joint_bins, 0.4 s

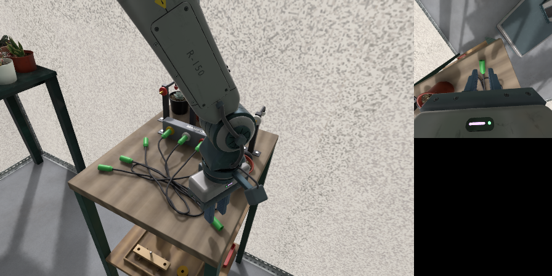R joints 2 38 -27 120 34 30 73, 456 -180 42, 1 0 -100, -79 62 -1, 24. Torso joints 541. Camera 136 -206 477, 78 14 -61, 22 -97 6

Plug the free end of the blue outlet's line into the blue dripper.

134 140 136 125 135 120 123 55 128
